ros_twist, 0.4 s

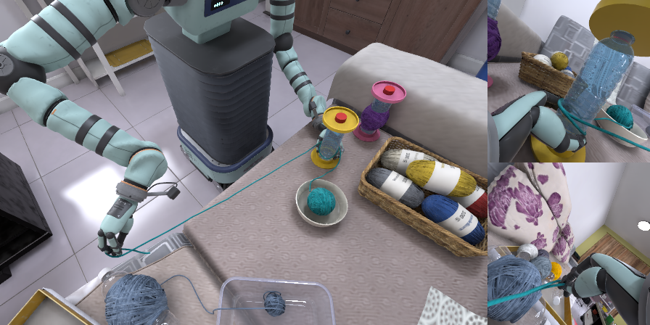R 434 -596 173, 22 -53 -82, 38 -73 57, 0, tips 12 43 102, 19 38 104, 3 36 105. L 535 55 35, 36 -90 -26, -93 -37 0, 45, tips 14 -14 104, 18 -73 107, 4 -72 105. Camera 735 -471 677, -46 37 -81, 67 74 -4

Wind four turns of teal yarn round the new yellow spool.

right_twist: {linear: {x: 0.010, y: 0.034, z: -0.003}, angular: {x: 0.01, y: 0.02, z: 0.07}}
right_gripper: {position: 0.000}
right_thumb: {thumb_x: 0.000, thumb_y: 0.000, thumb_z: 0.000}
right_index: {index_x: 0.000, index_y: 0.000, index_z: 0.000}
right_middle: {middle_x: 0.000, middle_y: 0.000, middle_z: 0.000}
left_twist: {linear: {x: 0.000, y: 0.000, z: 0.000}, angular: {x: 0.00, y: 0.00, z: 0.00}}
left_gripper: {position: 0.031}
left_thumb: {thumb_x: 0.000, thumb_y: 0.000, thumb_z: 0.000}
left_index: {index_x: 0.000, index_y: 0.000, index_z: 0.000}
left_middle: {middle_x: 0.000, middle_y: 0.000, middle_z: 0.000}
